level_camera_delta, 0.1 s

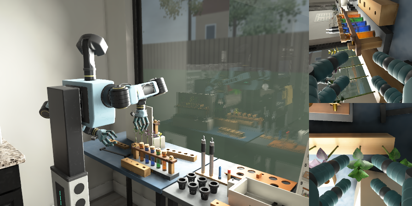R -99 470 1642, 0 100 0, -74 0 67, 27, tips 18 -22 131, 19 22 131, -19 22 131, -19 -21 131. L -286 542 1599, 86 25 -44, -18 97 19, 30, tips 19 23 131, 19 -23 131, -19 -23 131, -19 23 131. Base. Camera 673, 0 18 98, 100 2 0

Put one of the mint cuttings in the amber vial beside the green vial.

R500520500500500500499i500500500m500500500r500500500 L500500500500500500501t500500499i500500500m500499500r500500500
